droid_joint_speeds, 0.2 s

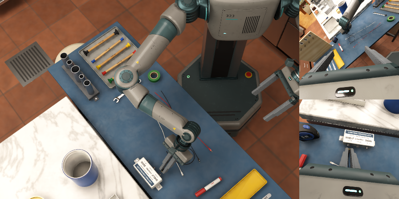R joints 84 42 -94 97 52 -92 -73, 721 -363 30, 35 -44 -83, -77 -63 0, 9. L joints 73 32 -38 125 -96 87 -4, 546 29 306, 32 -69 -65, -94 -15 -30, 128. Torso joints 675. Camera 1167 -322 1693, -43 -6 -90, 0 100 -6

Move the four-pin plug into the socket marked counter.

[-0.02, 0.20, -0.01, 0.25, -0.03, -0.03, 0.06, 1.00, 0.00, 0.00, 0.00, 0.00, 0.00, 0.00, 0.00, 0.00, 0.000]
